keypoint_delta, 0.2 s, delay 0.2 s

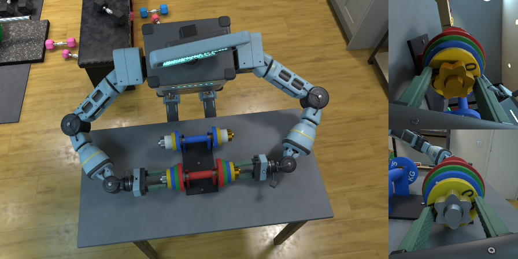R -161 1267 476, 99 0 12, 11 -30 -95, 61. L 148 1268 512, -99 1 -12, -5 -92 38, 61. Base. Camera 2151, -2 87 49, 100 2 0

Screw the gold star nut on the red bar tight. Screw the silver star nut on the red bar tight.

R500500499506512445493489558 L500500499506537457495464547 B500500500
